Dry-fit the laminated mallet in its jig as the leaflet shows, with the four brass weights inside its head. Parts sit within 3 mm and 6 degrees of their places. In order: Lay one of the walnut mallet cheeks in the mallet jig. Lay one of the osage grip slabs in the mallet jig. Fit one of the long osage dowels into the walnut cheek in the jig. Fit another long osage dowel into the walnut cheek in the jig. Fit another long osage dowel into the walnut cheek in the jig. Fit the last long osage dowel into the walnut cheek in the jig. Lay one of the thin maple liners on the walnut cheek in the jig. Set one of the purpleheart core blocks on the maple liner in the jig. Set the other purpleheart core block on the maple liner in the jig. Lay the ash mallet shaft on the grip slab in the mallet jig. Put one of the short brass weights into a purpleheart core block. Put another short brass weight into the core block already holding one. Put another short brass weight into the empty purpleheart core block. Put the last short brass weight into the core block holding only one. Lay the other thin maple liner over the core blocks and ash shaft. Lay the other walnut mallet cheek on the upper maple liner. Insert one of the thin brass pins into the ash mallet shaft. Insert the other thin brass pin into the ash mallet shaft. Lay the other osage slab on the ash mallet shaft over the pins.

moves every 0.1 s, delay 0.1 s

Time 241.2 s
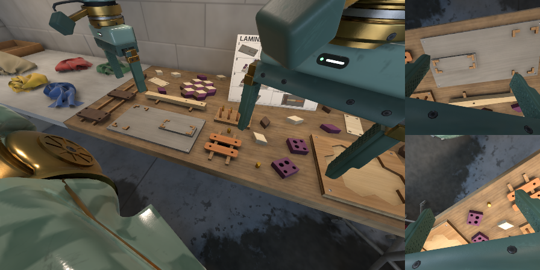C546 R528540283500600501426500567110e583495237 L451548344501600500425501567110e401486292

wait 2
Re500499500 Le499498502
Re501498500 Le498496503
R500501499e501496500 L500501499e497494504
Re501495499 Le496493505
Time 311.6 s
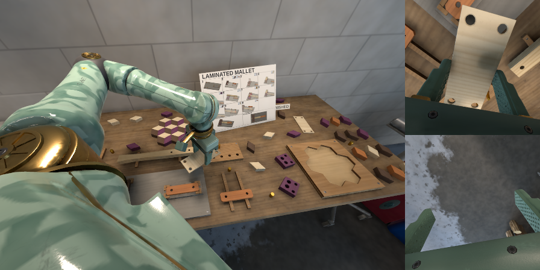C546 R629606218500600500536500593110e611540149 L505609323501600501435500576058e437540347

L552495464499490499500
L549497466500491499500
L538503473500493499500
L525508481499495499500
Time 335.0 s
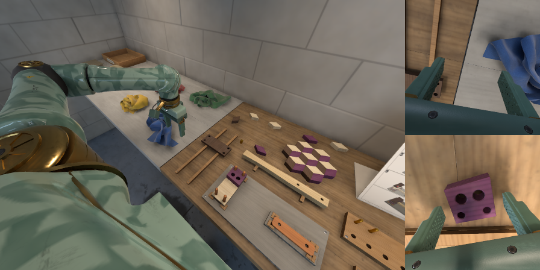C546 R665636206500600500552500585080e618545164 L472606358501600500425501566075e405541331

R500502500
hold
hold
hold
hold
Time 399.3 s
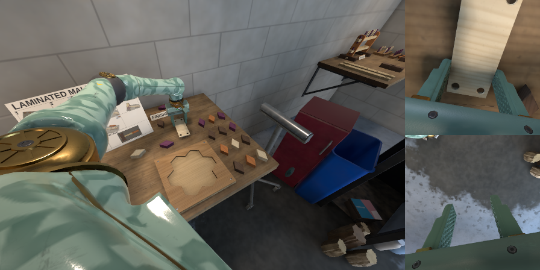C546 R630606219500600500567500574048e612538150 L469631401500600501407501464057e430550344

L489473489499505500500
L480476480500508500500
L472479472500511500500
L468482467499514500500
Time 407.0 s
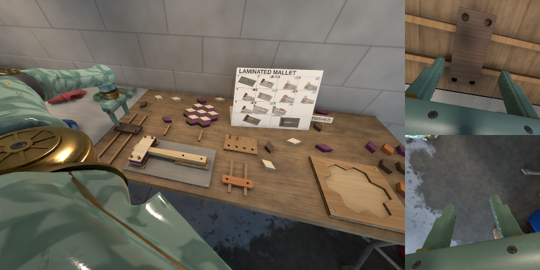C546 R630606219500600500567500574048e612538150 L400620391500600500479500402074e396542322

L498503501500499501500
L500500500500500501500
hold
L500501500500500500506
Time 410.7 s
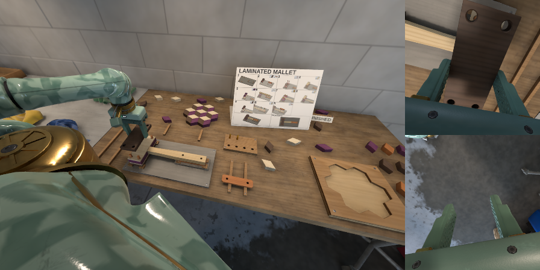C546 R629605219500600500567500574048e612538150 L437607349500600501402500518058e383539303

L501509498499501499500
hold
hold
hold
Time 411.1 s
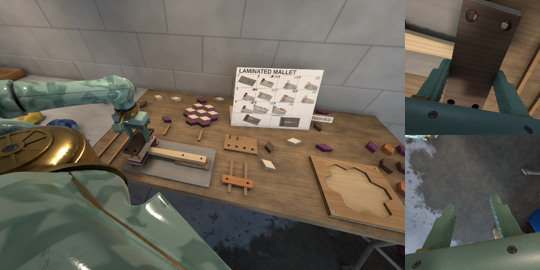C546 R629605219500600500567500574048e612538150 L438609349501600500402501519058e383539303

L498506503
L495513506500500501500
L494516508
L494516508
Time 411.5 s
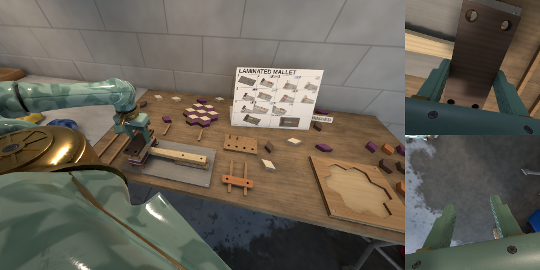C546 R629605219500600500567500574048e612538150 L436614351500600500402500519058e384539305

L495516506
L497516504e501506503
L498516501e502505504
L498514499e501502502
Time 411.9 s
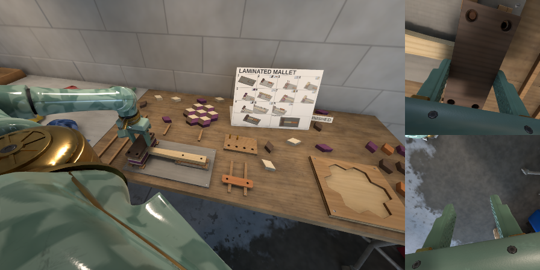C546 R630606219500600500567500574048e612538150 L435622353500600500402500519058e385542307

L498508499
hold
L500500500
hold
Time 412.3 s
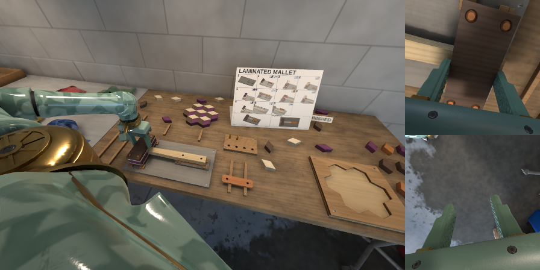C546 R630606219500600500567500574048e612538150 L435624353500600500402500519058e385541307

L500500500500500500516
hold
hold
hold
L500497499
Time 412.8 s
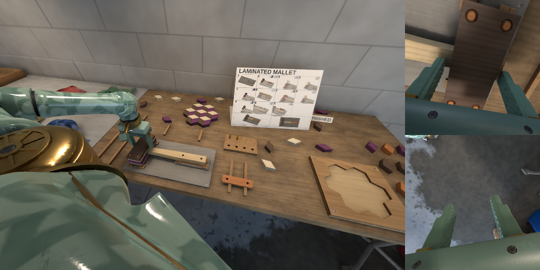C546 R630606219500600500567500574048e612538150 L435624353500600500402500519074e385541307

L500484500
L501472500
L510472502
L521478505
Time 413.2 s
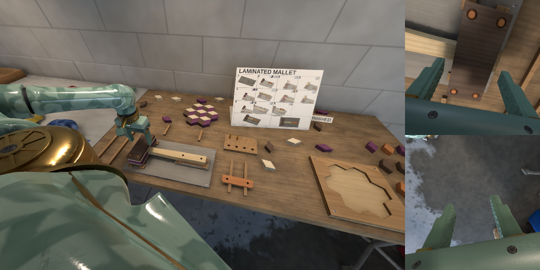C546 R630606219500600500567500574048e612538150 L436615353500600501402500519074e385540306

L538487509
L552495511
L560500513
L563502514500501500500
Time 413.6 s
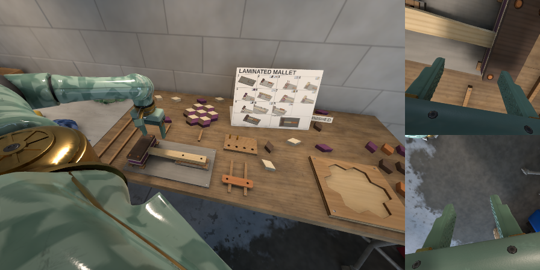C546 R630606219500600500567500574048e612538150 L453611357500600500402500519074e391540316

L563503513
L563503513e549505538
L563503514e553502534
L563502514e556501529
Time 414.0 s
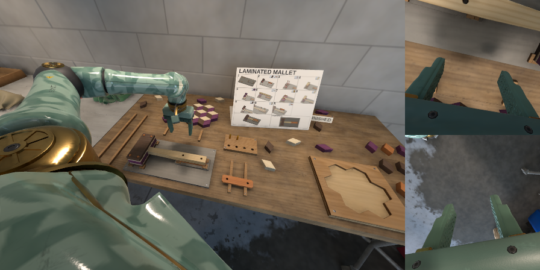C546 R630606219500600500567500574048e612538150 L484613363499600500402500520074e417543339

L563502514501501499500
L563502514
L563503514
L562503514
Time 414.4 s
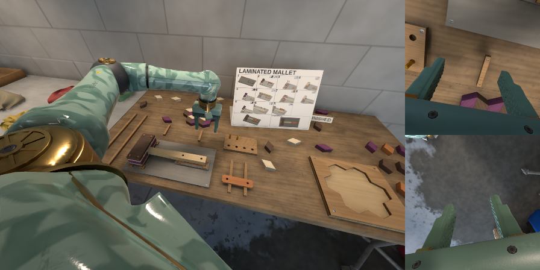C546 R630606219500600500567500574048e612538150 L508614368500600500402500521074e437545346

L559505513
L553509512
L537514509501501500500
L520517506
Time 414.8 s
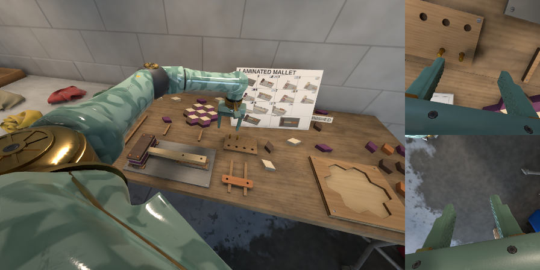C546 R629606219500600500567500574048e612538150 L533618373499600499402499522074e468549347

L507511503501500499500
L500504502
hold
hold
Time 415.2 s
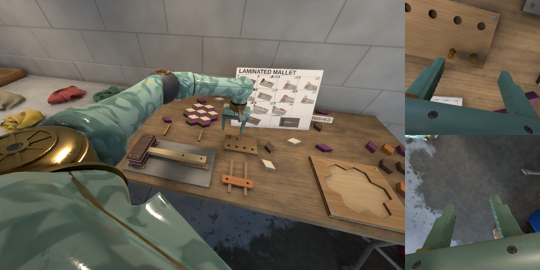C546 R630606219500600500567500574048e612538150 L536621374500600500402500521074e471551346

hold
hold
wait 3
L499499500500500500460
L499499500500500500460
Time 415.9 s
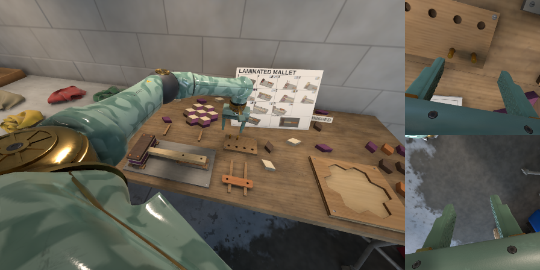C546 R630606219500600500567500574048e612538150 L536621374500600500402500521057e471551346

L500500500500500500468
L500500500
hold
hold
L499505499
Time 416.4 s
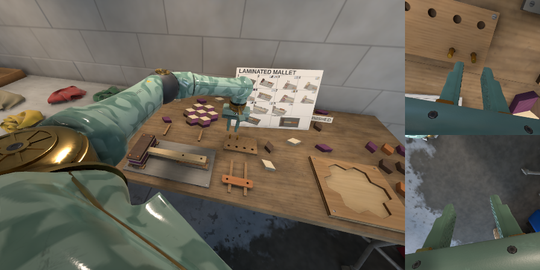C546 R630606219500600500567500574048e612538150 L536621375500600500402500521025e471551346

L498514499
L498519499
L499518499
L499512499
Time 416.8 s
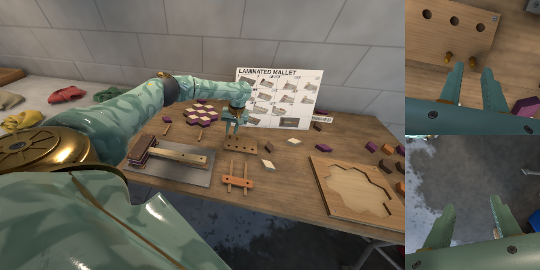C546 R630606219500600500567500574048e612538150 L535627374500600500402500522025e471555345

L499505499
hold
hold
L500500500500500500475
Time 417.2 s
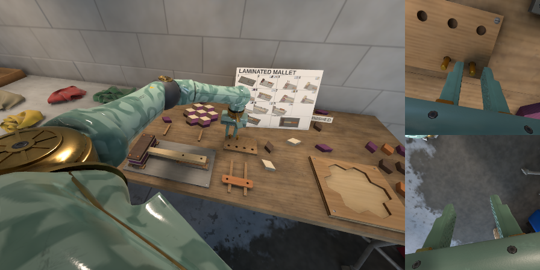C546 R630606219500600500567500574048e612538150 L535630374500600500402500521025e471556345

hold
hold
hold
L499490500
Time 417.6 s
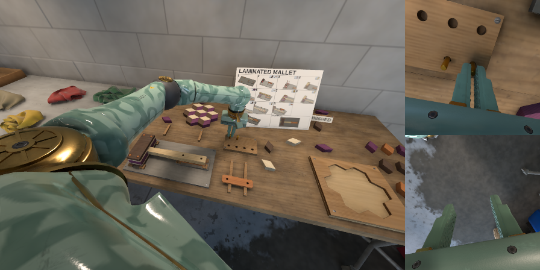C546 R630606219500600500567500574048e612538150 L535630374500600500402500521007e472556345

L499474500
L499463500e493478505
L499463499
L491469494
